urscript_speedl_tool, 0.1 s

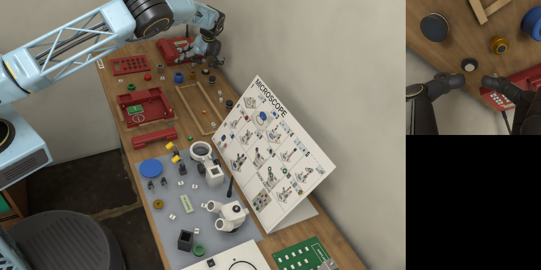R 53 882 1284, -4 95 30, -98 -10 19, 26, tips 0 -26 158, 30 125 157, 0 24 160, -30 123 159. Base. Camera 933, 4 72 69, 100 -5 0

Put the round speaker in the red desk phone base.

speedl(in_tool([0.003, -0.001, 0.006, 0.00, 0.00, 0.00]), a=5)
rq_move(211)
set_thumb([0.000, 0.000, 0.000])
set_index([0.000, 0.000, 0.000])
set_middle([0.000, 0.000, 0.000])
set_ring([0.000, 0.000, 0.000])
set_base([0.000, 0.000, 0.00])
